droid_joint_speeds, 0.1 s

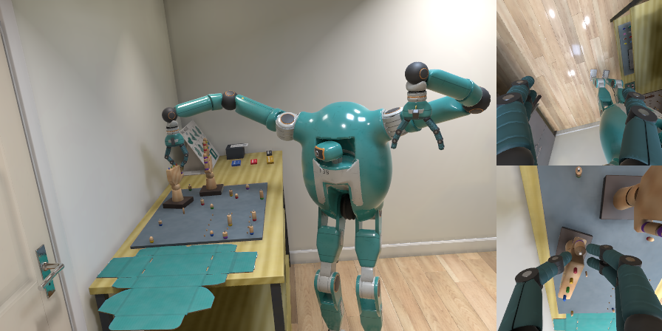R joints 66 123 -81 69 121 -84 -154, 217 -736 1049, -1 3 -100, -43 90 3, 22, tips 0 -20 145, 12 18 146, -12 19 146. L joints 95 92 -50 107 -65 113 -45, 368 348 1178, 0 0 -100, 0 -100 0, 126, tips 0 75 145, 12 -74 147, -12 -74 147. Torso joints 476. Base. Camera 1920 511 1560, -86 -44 -26, -43 90 -11

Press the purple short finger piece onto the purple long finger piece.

[0.09, -0.05, 0.62, 0.24, -0.28, -0.44, 0.56, 0.79, 0.000, -0.013, 0.009, 0.000, 0.000, 0.000, 0.000, 0.000, 0.000, 0.01, -0.01, 0.00, 0.00, 0.00, 0.00, 0.01, 0.00, 0.000, 0.000, 0.000, 0.000, 0.000, 0.000, 0.000, 0.000, 0.000, 0.000, 0.000, 0.000, 0.00]
